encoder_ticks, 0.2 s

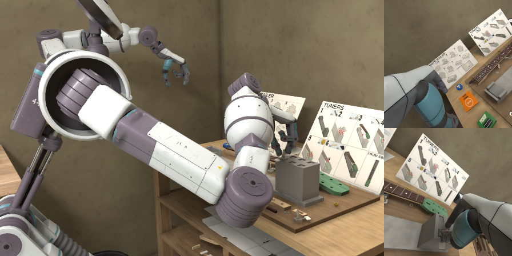R joints 78 37 -45 122 24 -109 54, 711 -168 179, 5 -17 -98, 98 -16 8, 3, tips 21 41 154, 24 75 155, 9 54 87. L joints 63 109 -26 121 93 -57 26, 561 515 353, 0 0 -100, -100 0 0, 42, tips 21 -15 153, 21 -100 155, 9 -54 93. Torso joints 422. Base. Camera -19 -1274 566, 33 92 -23, 94 -35 -4
2938,2467,1534,3431,2320,805,2657,3,21,41,154,24,75,155,9,54,87,2769,3286,1757,3428,3107,1403,2347,42,21,-15,153,21,-100,155,9,-54,93,422,0,0,2048

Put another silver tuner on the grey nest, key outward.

2954,2459,1543,3432,2328,778,2658,5,21,39,154,24,77,155,9,54,90,2769,3287,1756,3428,3107,1404,2346,42,21,-15,154,21,-101,155,9,-55,93,422,0,0,2048
